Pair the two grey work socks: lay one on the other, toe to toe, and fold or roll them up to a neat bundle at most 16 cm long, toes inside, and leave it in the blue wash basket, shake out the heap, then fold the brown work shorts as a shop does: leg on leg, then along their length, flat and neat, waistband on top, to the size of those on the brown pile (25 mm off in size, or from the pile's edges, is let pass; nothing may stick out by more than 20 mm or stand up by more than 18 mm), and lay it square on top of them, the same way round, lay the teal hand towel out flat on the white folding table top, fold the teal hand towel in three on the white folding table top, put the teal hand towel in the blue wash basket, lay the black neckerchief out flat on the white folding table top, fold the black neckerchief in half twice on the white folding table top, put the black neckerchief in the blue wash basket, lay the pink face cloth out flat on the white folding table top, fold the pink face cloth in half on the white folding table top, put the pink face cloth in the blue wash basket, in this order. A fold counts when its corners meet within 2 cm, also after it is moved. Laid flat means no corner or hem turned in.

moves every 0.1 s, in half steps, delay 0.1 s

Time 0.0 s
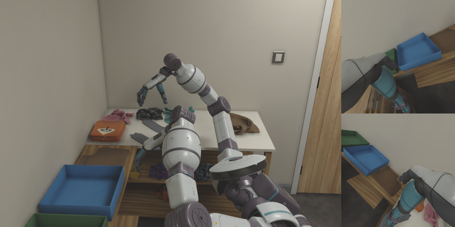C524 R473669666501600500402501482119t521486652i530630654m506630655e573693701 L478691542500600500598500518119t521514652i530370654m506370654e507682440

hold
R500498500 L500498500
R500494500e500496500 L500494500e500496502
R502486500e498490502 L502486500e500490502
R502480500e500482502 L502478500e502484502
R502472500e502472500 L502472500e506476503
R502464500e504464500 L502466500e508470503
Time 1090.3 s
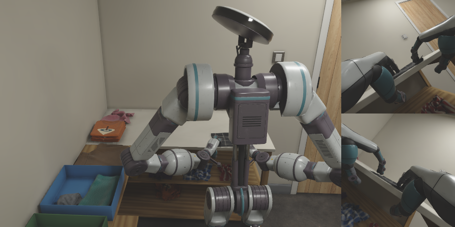C524 R606759684476564573480423561071t521512653i530604655m506604655e694709546 L572759686534564569472577442072t521488653i530396655m506396654e451710576

R500502500
L500502500
R500504500 L500504500
R500504500 L500504500
R500506500 L500504500
R500504500 L500504500
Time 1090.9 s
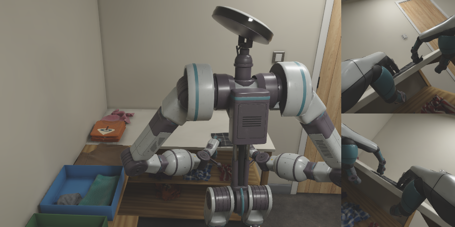C524 R606759684476564573480423561071t521512653i530604655m506604655e694709546 L572759686534564569472577442072t521488653i530396655m506396654e452710576

R500504500 L500506500
R500504500
R500504500 L500504500
R500504500 L500504500
hold
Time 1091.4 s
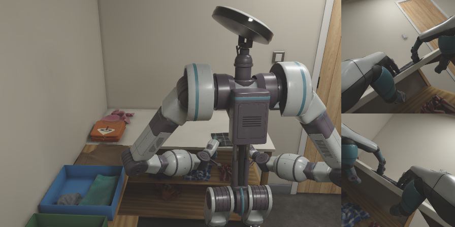C524 R606760684476564573480423561072t521512653i530605655m506604655e694709546 L572761686534564569472577442072t521488653i530396655m506396654e452711576

R500504500 L500502500
L500502500
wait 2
Ri500498500 L500502500
hold
R500504500 L500504500
Lm501501500
hold
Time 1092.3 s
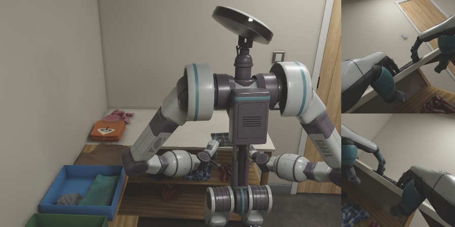C524 R606760684476564573480423560073t521512653i530605655m506605655e694709546 L571761686534564569472577442073t521488653i530395654m506395654e452711576

Ri501497500m500498500
Lm500502500
hold
Li500502500
Ri500496500
R498504498 L500502498m500503500
R499504494m500497500 L500502496
R499504490 L499502492i500503500
R499504488 L499502488
R499502486 L499502486
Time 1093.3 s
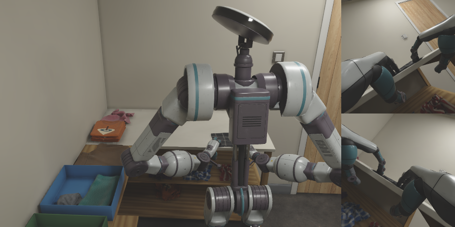C524 R606760683476564573480423560073t521512653i530605654m506605655e694708545 L571761684534564569472577442074t521489653i530395654m506395655e452711575

R497502484i499496500m500497499 L499502486
R497504484i499495500 L499502486m500504499
R497504484 L499502484
R499502484 L499502484
R499504484m500498500 L497502486m500503500
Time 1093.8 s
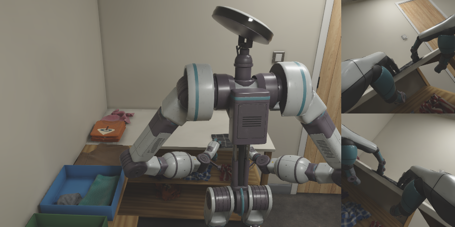C524 R606760679476564573480423560072t521512653i529604654m506604654e695707543 L571761681534564569472577442073t521489653i530395654m506396654e451711573

R499504486 L497502488i500503500
R497504488 L499504490
R499504492i501496500 L499504492
R498504496
Rm500499501 Li500503501
